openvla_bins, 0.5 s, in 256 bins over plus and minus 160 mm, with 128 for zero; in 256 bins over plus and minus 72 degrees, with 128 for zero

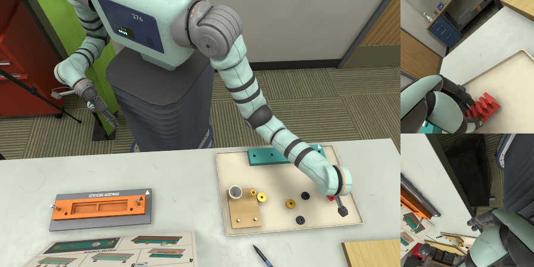R -308 -51 778, 57 57 -59, 39 45 81, 81, tips 13 -10 103, 18 89 104, 3 90 105. L 423 178 787, -3 50 87, -88 39 -26, 16, tips 13 -23 104, 18 -51 106, 3 -52 105. Base. Camera 792, 3 -50 -87

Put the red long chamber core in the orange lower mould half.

128 128 128 128 128 128 255 128 128 128 128 128 128 128 128 128 129 115 104 128 128 128 2 128 128 128 128 128 128 128 128 128 128 128 128
